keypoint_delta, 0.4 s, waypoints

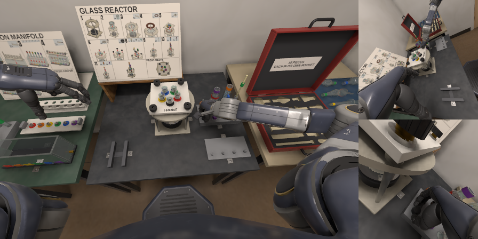R 127 591 391, 0 100 0, -26 0 97, 21, tips 15 28 124, 23 63 126, 6 65 125, -10 40 66, -21 40 59. L -322 313 240, 0 100 0, -86 0 -51, 96, tips 15 11 123, 24 -105 124, 6 -105 125, -10 -40 66, -22 -39 59. Base. Camera 607, 0 84 54, 100 0 0

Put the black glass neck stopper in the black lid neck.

R500500500496500516505500484t500502500i500496499m500494500r500501500l500500500 L500500500500500500500500500t500500500i500500501m500500500r500500499l500500500 B500500500
